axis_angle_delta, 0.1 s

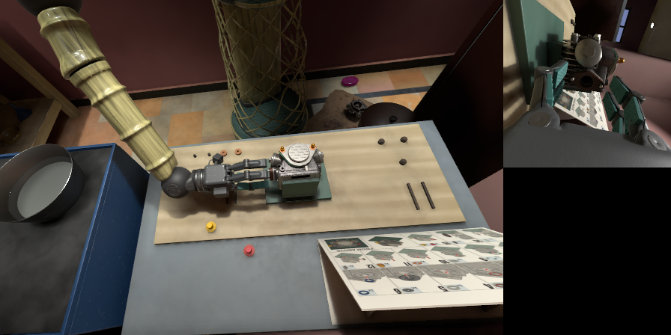R 806 -329 108, 32 95 0, 12 -4 99, 71. Camera 1079 -404 670, -48 9 -87, 36 93 -10

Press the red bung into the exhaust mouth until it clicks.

position: 0.0 0.1 0.0; rotation: -0.95 0.19 0.23 0.2
